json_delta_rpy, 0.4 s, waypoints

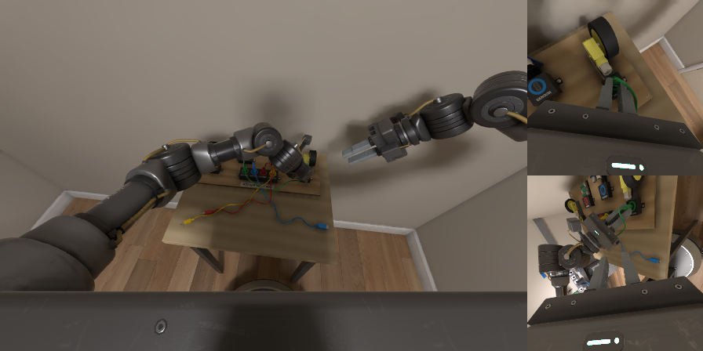R 480 -244 1019, 8 70 -71, -9 -70 -71, 25. L 552 -154 856, 37 -46 -81, -79 -61 -1, 11. Base. Head 0 54. Camera 121 1 1423, 59 0 -81, 0 -100 0

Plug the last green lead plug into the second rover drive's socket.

{"right": {"position": {"x": 2.3, "y": -0.5, "z": -1.2}, "rotation": {"roll": 0.1, "pitch": 0.1, "yaw": 0.0}}, "left": {"position": {"x": 1.2, "y": -0.1, "z": -19.5}, "rotation": {"roll": 0.7, "pitch": 0.8, "yaw": -0.1}, "grip": 0.00}, "base": {"forward": -0.1, "left": 0.0, "turn_left": 0.0}}
